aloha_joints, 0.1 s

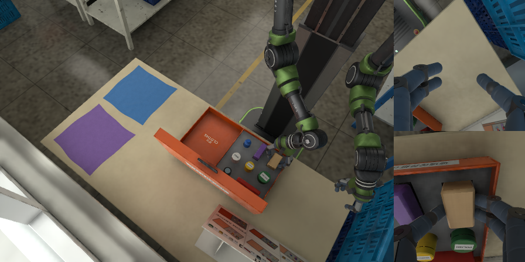R joints -57 18 59 -30 -105 -30, 387 111 848, 21 1 -98, -1 100 1, 35, tips 0 -26 145, 12 26 146, -12 26 146. L joints 23 -12 110 -17 -61 -153, 405 394 936, 0 0 -100, 68 73 0, 49, tips 0 34 145, 12 -32 147, -12 -33 147. Torso joints 785. Base. Camera 949 88 1964, -37 -27 -89, -60 80 1
[0.410, -0.218, 1.919, -0.302, -1.066, -2.666, 0.39, 0.000, 0.034, 0.145, 0.012, -0.032, 0.147, -0.012, -0.033, 0.147, -0.996, 0.310, 1.033, -0.525, -1.835, -0.516, 0.28, 0.000, -0.026, 0.145, 0.012, 0.026, 0.146, -0.012, 0.026, 0.146, 0.785, 0.000, 0.000, 0.000]

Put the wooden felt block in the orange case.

[0.410, -0.217, 1.918, -0.301, -1.066, -2.667, 0.39, 0.000, 0.034, 0.145, 0.012, -0.032, 0.147, -0.012, -0.033, 0.147, -0.995, 0.311, 1.028, -0.525, -1.831, -0.514, 0.27, 0.000, -0.027, 0.145, 0.012, 0.027, 0.146, -0.012, 0.027, 0.146, 0.785, 0.000, 0.000, 0.000]
